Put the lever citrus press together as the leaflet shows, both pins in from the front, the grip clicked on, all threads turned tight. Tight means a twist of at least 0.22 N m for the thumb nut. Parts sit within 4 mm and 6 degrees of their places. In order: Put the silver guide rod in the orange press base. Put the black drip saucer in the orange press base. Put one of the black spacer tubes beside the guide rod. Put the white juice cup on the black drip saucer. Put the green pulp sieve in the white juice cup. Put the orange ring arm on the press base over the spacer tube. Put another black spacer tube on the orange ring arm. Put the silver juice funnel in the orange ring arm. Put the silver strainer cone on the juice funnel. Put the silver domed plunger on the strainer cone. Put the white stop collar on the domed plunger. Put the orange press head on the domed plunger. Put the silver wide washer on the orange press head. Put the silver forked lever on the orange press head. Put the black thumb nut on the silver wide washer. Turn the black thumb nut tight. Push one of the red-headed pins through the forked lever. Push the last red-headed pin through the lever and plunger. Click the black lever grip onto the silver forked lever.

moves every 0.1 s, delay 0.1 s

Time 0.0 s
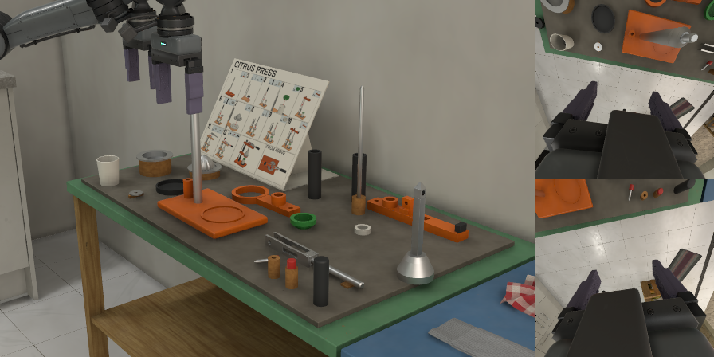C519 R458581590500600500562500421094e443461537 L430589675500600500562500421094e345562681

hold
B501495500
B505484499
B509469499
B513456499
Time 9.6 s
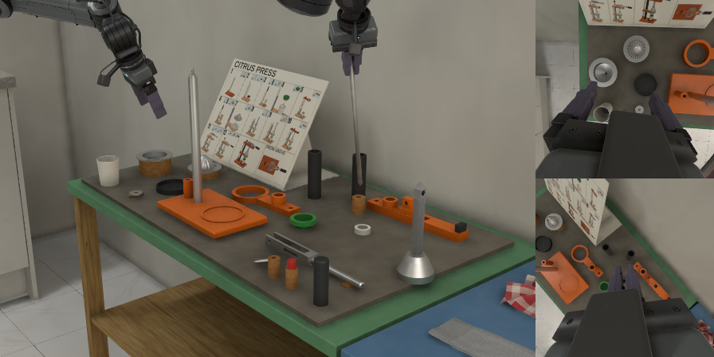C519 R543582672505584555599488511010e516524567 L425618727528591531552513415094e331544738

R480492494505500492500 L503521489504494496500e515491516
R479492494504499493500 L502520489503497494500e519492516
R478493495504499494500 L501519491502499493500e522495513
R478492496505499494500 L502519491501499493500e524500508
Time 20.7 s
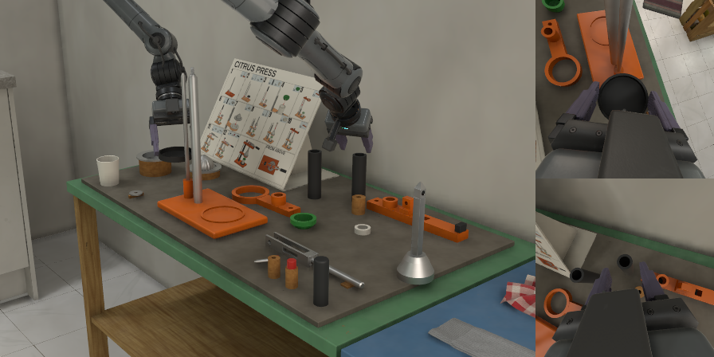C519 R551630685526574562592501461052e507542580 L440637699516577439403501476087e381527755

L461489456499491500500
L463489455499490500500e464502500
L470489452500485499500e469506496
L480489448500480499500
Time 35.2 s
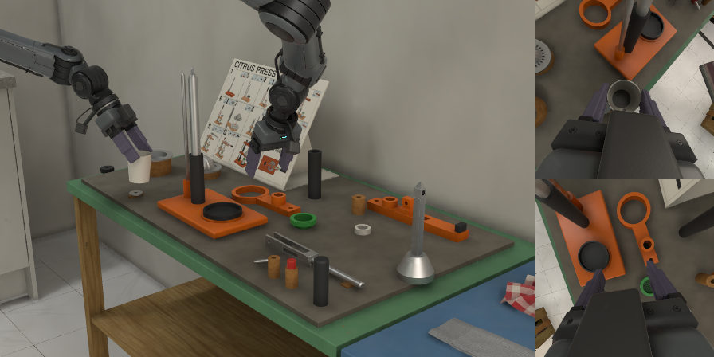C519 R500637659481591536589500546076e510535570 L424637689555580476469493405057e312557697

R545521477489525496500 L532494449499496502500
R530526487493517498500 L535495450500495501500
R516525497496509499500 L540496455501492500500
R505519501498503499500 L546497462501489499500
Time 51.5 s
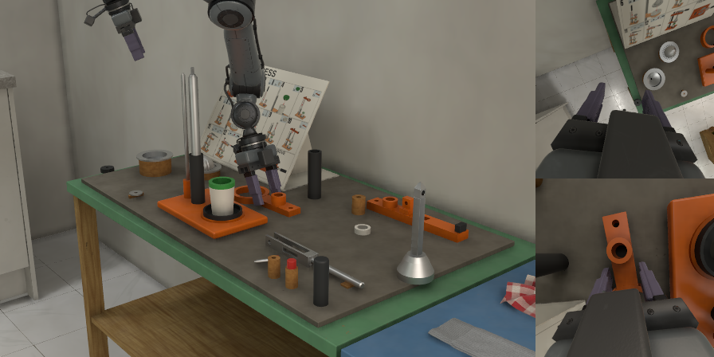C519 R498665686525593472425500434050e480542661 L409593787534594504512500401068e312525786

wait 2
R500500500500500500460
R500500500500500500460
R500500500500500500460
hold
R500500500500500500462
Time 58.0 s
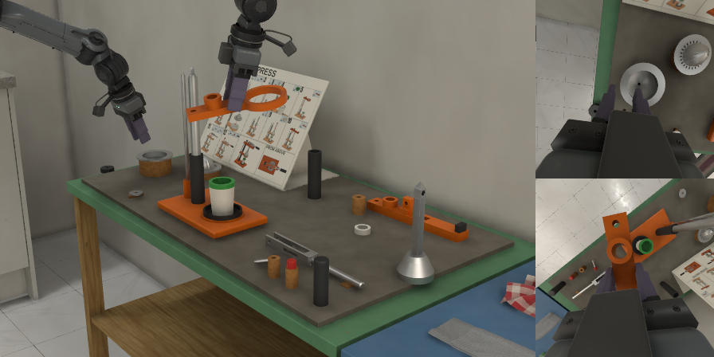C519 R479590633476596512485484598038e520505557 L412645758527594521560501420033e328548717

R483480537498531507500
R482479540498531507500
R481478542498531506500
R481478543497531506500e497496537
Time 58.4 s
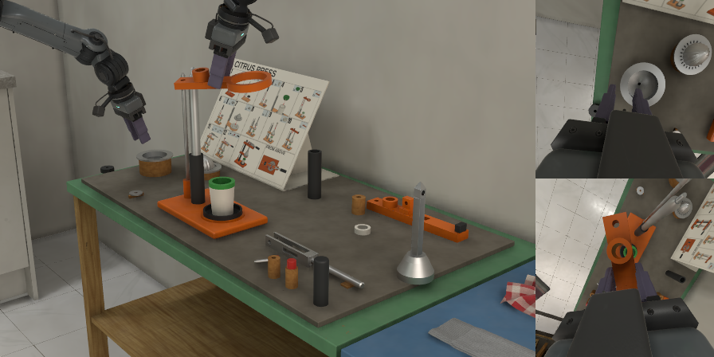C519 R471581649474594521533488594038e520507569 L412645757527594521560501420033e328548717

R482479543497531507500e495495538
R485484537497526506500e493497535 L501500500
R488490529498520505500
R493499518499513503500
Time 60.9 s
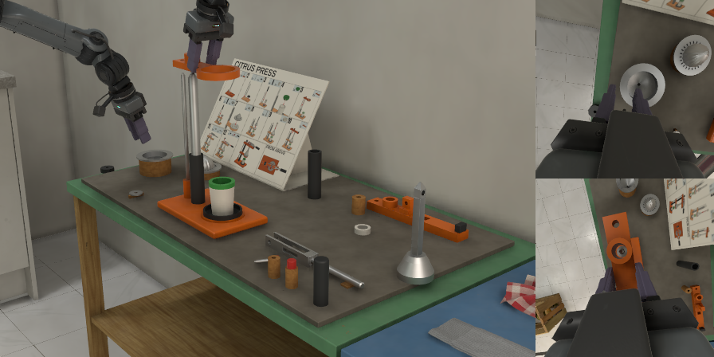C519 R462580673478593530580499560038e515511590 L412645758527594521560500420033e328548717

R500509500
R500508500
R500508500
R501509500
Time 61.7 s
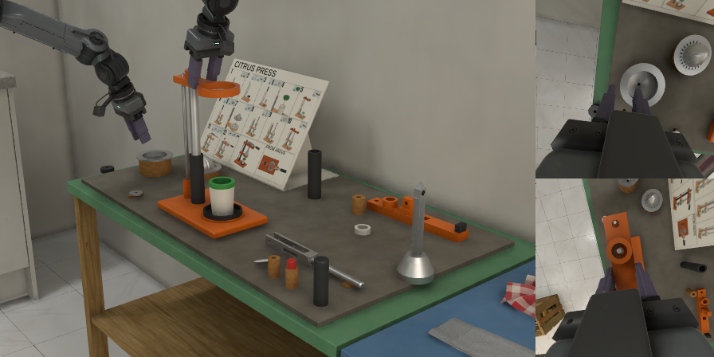C519 R461590673478593530580500560038e514516589 L412645758527594521560500420033e328548717

R501526500e496511499
R501527500e496511499
R501526500e496512499
R501526500e495513499
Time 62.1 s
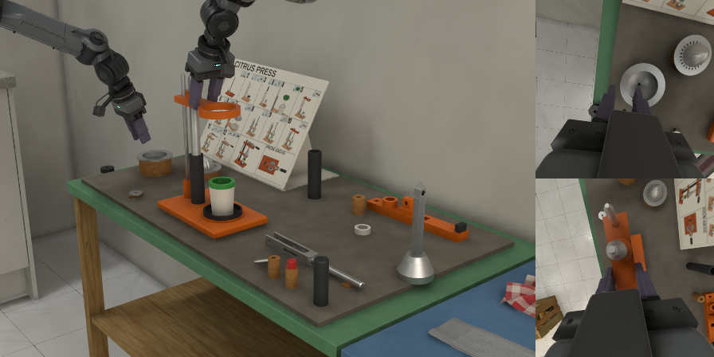C519 R461602673478593530580500560038e512522588 L412645758527594521560501420033e329548717

R501526500e494513499
R501527500e494512499
R501527500e494512500
R501526500e494512500
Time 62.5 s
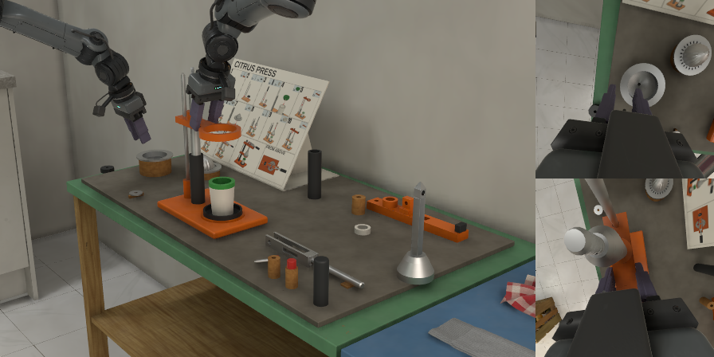C519 R461614673478593530580500560038e509528588 L412645758527594521560501420033e329548717

R501526500e493512501
R501523500e494510501
R501519500e495508501
R501512500
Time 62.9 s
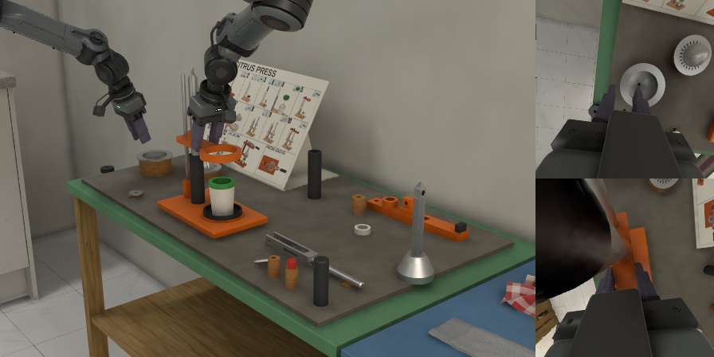C519 R461626673478593530580500560038e506533589 L412645758527594521560501420033e328548717

R501506500
hold
R501500500
hold
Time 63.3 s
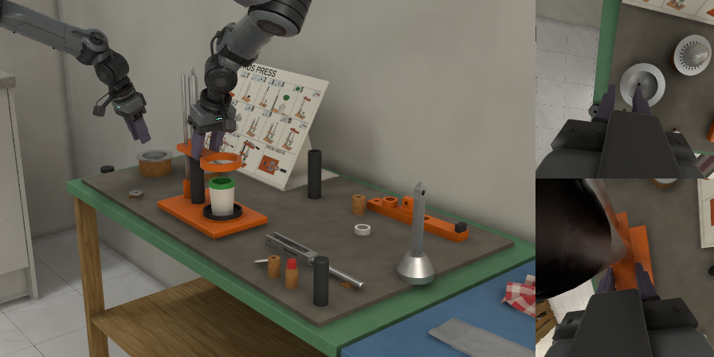C519 R461630673478593530580500560038e505535589 L412645758527594521560501420033e328548717

hold
R501500500500500500514
hold
hold
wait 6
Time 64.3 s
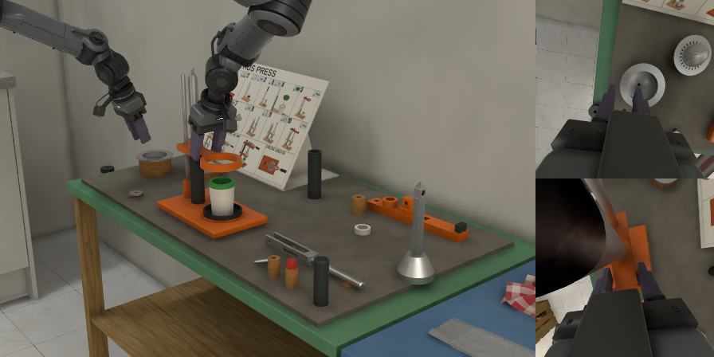C519 R462630673478593530580500560052e505535589 L412645758527594521560500420033e328548717

hold
R500497499
R502491497
R507480494501501500500
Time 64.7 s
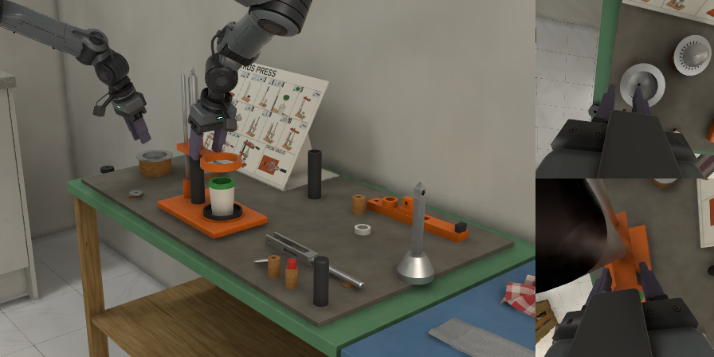C519 R462629672478593530580500560052e505535589 L412645758527594521560500420033e328548717

R513468491501503500500
R527470497503511502500
R544485509506521504500e509494473
R555500516508528505500e503503474
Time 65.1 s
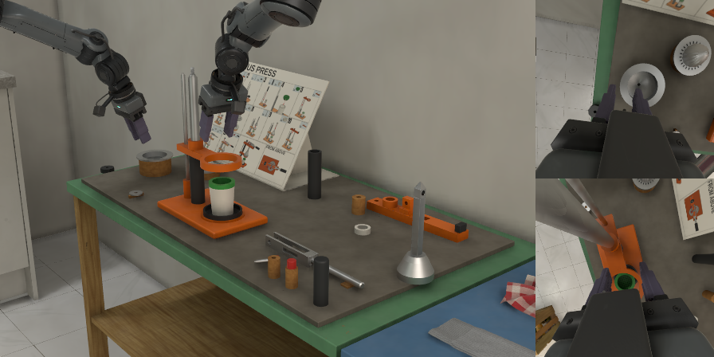C519 R471618671480591536587499550052e510530581 L412645758527594521560500420033e328548717

R559506520510531504500e499508478
R560507520511532502500
R561507520511532501500
R560508519511531500500
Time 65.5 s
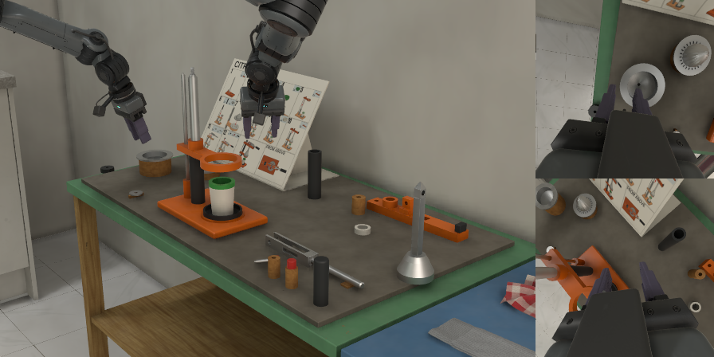C519 R497620679498584555600500505052e510533572 L412645758527594521560500420033e328548717

R559508519511530498500e490515502
R549511518509525498500e490513512
R534515519505516498500
R519516517503508498500
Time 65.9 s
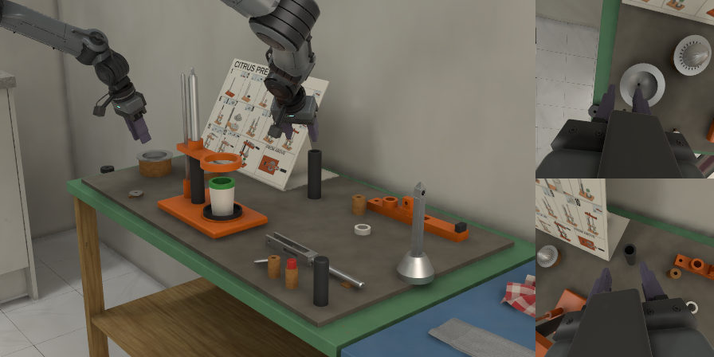C519 R521624687522575562594501465052e506539573 L412645758527594521560500420033e328548717

R508513512
R503509507500501500500
R502505505
R501503503
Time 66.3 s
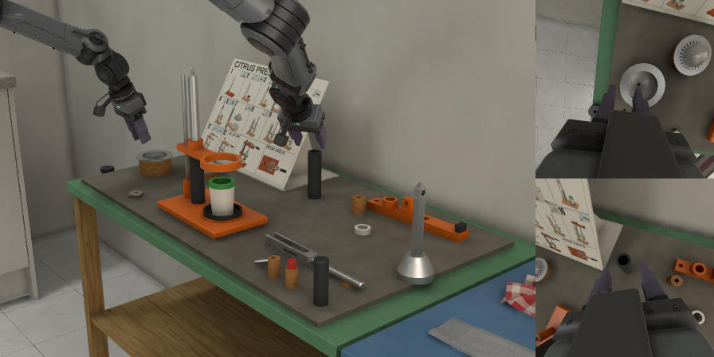C519 R525629692526574562592500461052e502542580 L412645758527594521560501420033e329548717

hold
hold
R500500501
hold
hold
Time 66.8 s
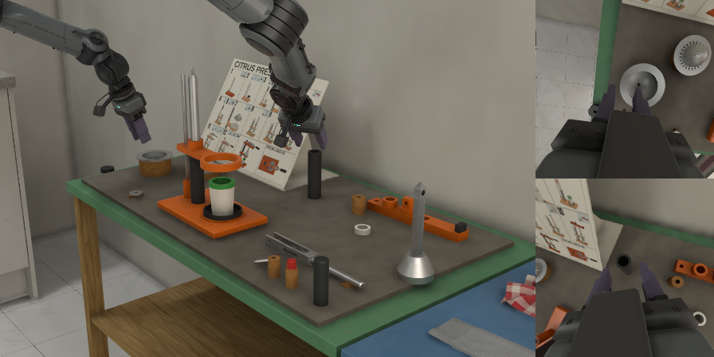C519 R525630692526574562592500461052e502543581 L412645758527594521560500420033e329548717

hold
R501503503
R502508507
R503513511
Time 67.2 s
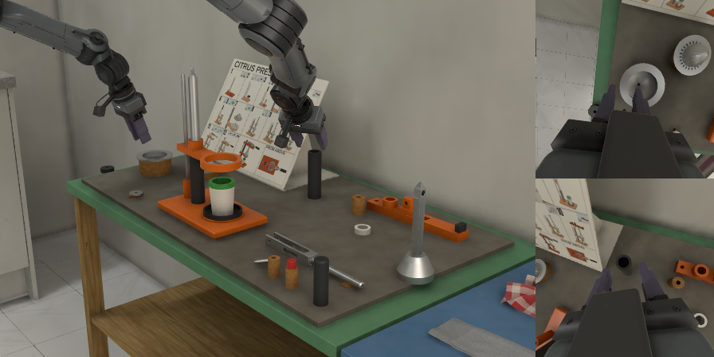C519 R525631693526574562592500461052e501543582 L412645758527594521560500420033e329548717

R504515514
R504515513
R504513511
R504510508
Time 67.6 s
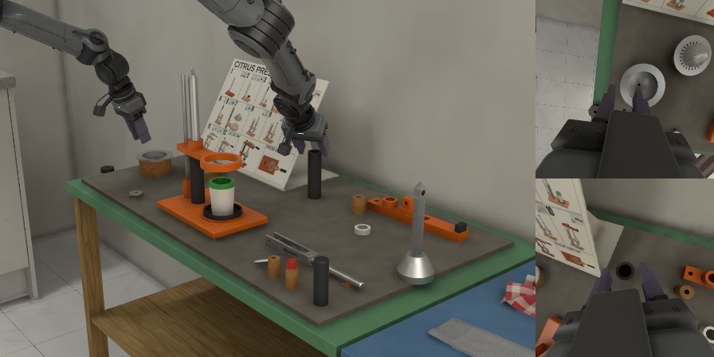C519 R527637699526574562592500461052e496545591 L412645758527594521560501420033e329548717

R503507506
R501504503
hold
hold
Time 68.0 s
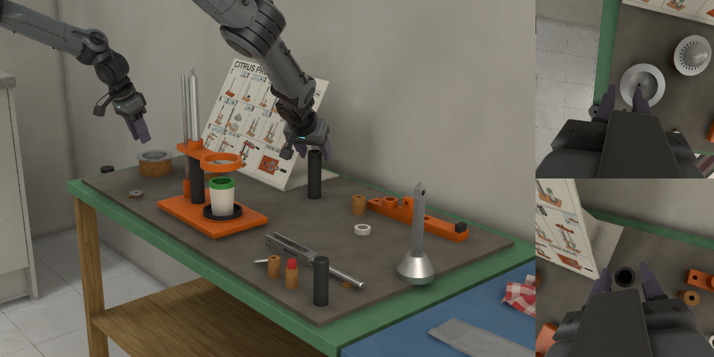C519 R528640701526574562592500461052e493546597 L412645758527594521560501420033e329548717

hold
R500500500500500500460
R500500500500500500460
R500500500500500500460
R500500500500500500460
R500500500500500500467
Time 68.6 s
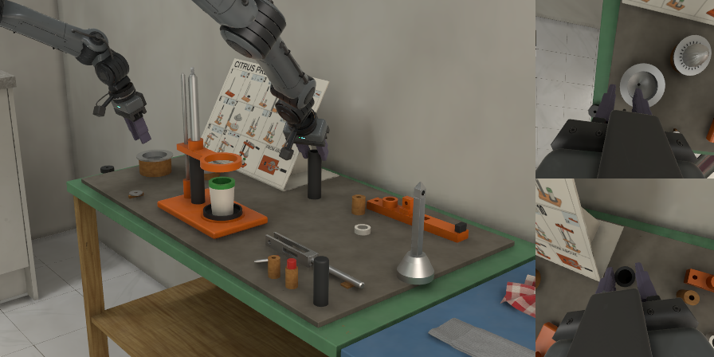C519 R528640701526574562592500461033e493546597 L412645758527594521560500420033e329548717

hold
R500499500
R500493500
R499484500500499500500
R496469499500497500500e521487481
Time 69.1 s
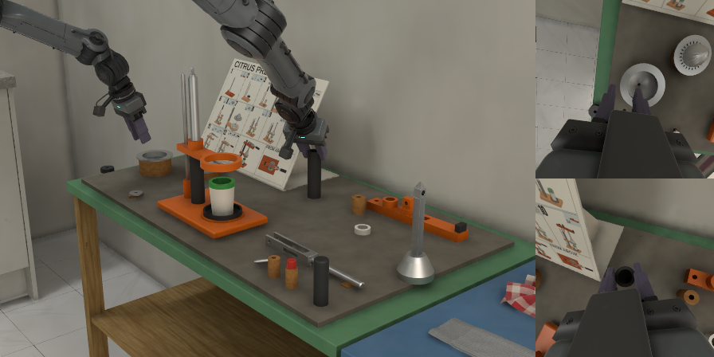C519 R528639701526574562592500461033e493546596 L412645758527594521560501420033e328548717

R491456498500496500500e526482475
R484448496500493500500e526479473
R477444495500491500500e524478473
R473443494500489500500e521477476
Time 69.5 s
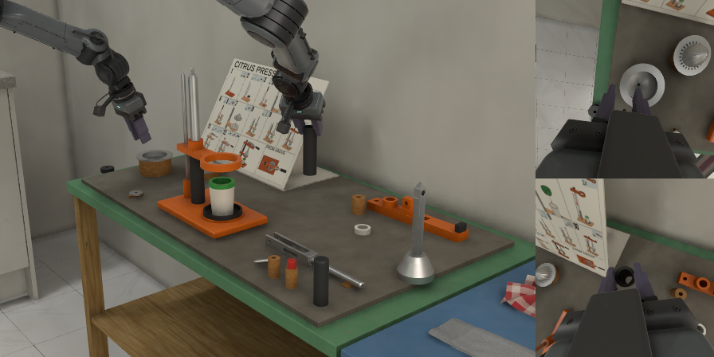C519 R523621700522574563594500467033e503539586 L412645758527594521560500420033e329548717

R470445493500487500500e518477480
R466447492500485501500e516477483
R462449491500484501500e513479487
R458451490500483500500e511479490
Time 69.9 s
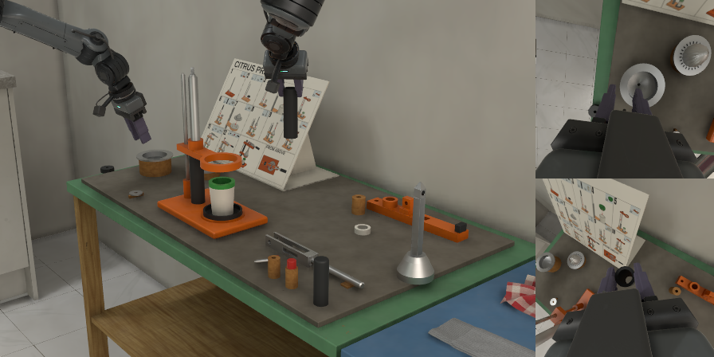C519 R510597697510574567599500485033e512529577 L412645758527594521560500420033e329548717

R455455489500481500500
R452457488500480500500
R452457487499480500500
R451457487499480501500
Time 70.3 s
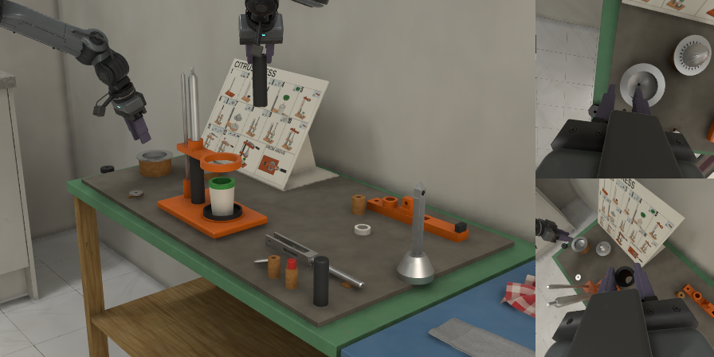C519 R491576692492574567599499512033e516520573 L412645758527594521560500420033e328548717

R452457487500480501500e506477507
R452458486500479500500
R453459487500480500500
R459467489499483501500
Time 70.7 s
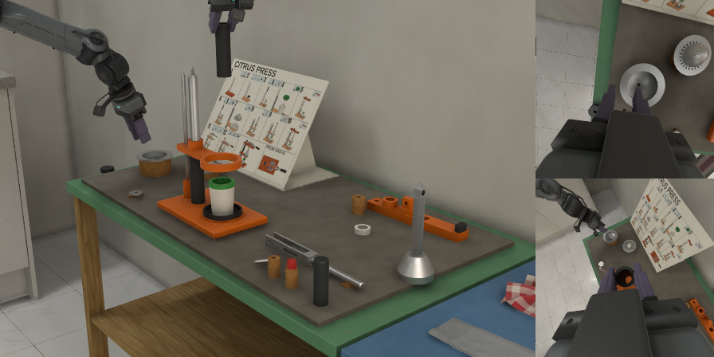C519 R470557686473574561591499541033e518511575 L412645758527594521560500420033e328548717

R468477490499486501500
R479491494500491500500
R489503497500495500500
R495507499
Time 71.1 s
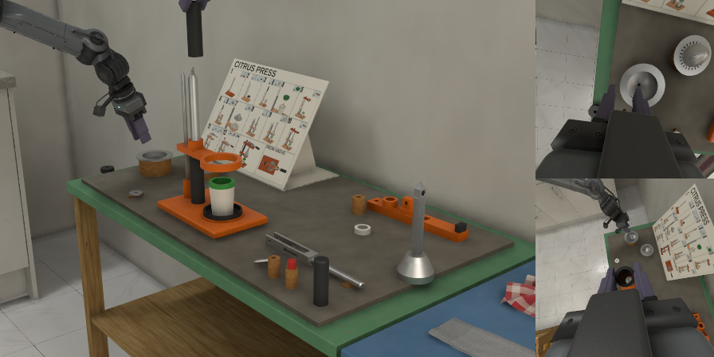C519 R456547682461574554581499559033e519506580 L412645758527594521560500420033e328548717

R499505500
R500503500
R500502500
hold
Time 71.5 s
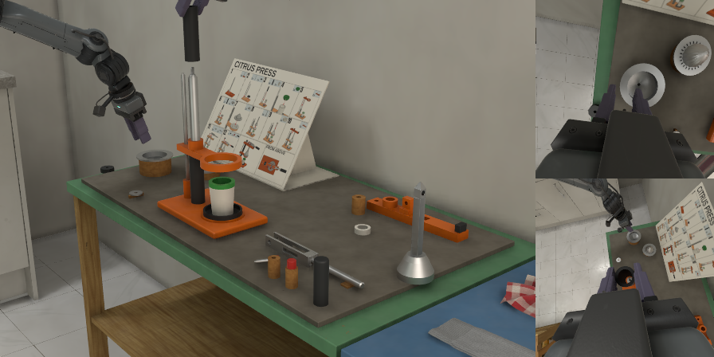C519 R455550681460574553580500560033e518508580 L412645758527594521560500420033e328548717

hold
hold
R500504500
R500508500
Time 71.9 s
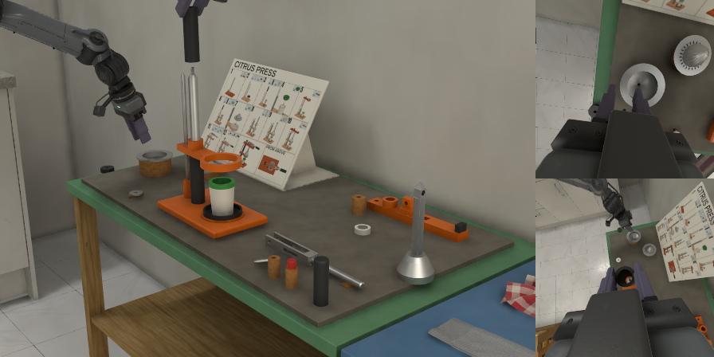C519 R455550681460574553580500560033e518508580 L412645758527594521560500420033e328548717

R500509500
R500509500501500500500
R500510500
R500510500
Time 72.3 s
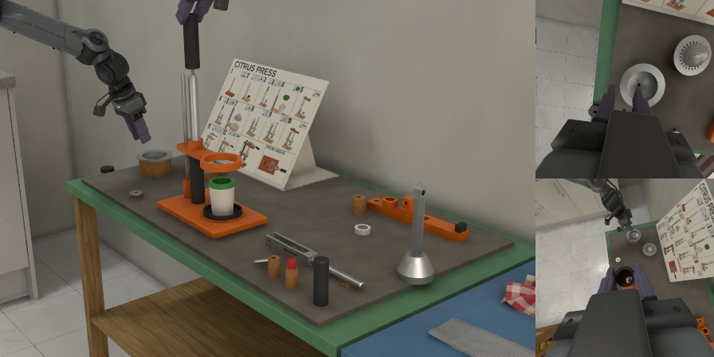C519 R455554681460574554580499560033e518510580 L412645758527594521560500420033e328548717

R500509500
R500509500
R500509500
R500511500
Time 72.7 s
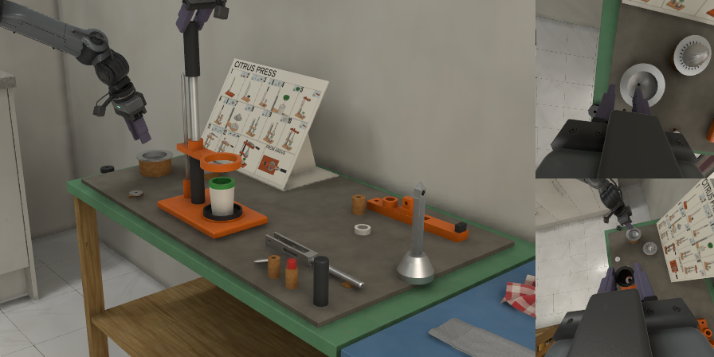C519 R455559681460574554580499560033e517513579 L412645758527594521560500420033e328548717

R501518500e498507498
R501525500e498509496
R500531499
R500534499 L500501500
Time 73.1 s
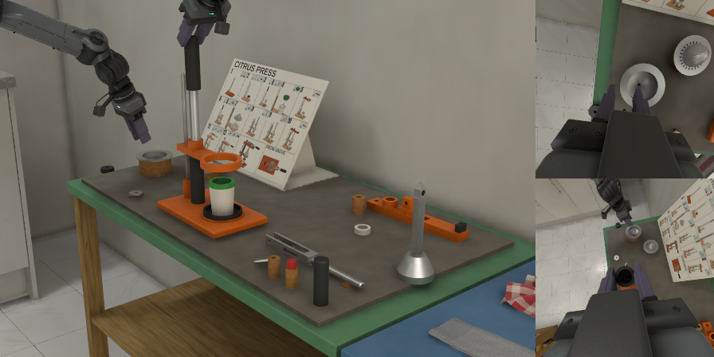C519 R455568682460574554580499560033e517516578 L412645758527594521560500420033e328548717

R500535500 L501506501
R500535500 L503513503
R500535500 L505518503
R500534500 L505519504
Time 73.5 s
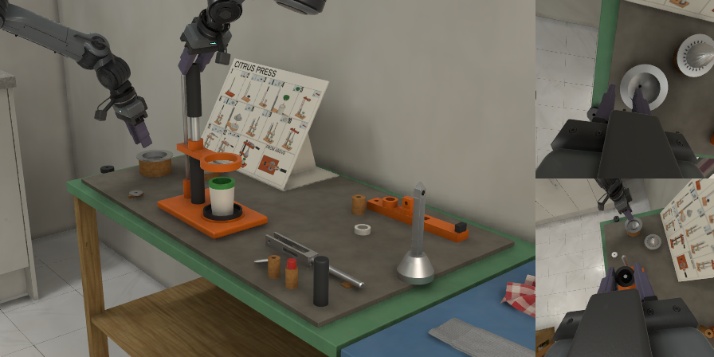C519 R455586681459574554580500561033e513527576 L413651759527594521560500420033e332551716

R500528500 L504517503
R500520500 L504512503500500500500
R500512500
R501507500
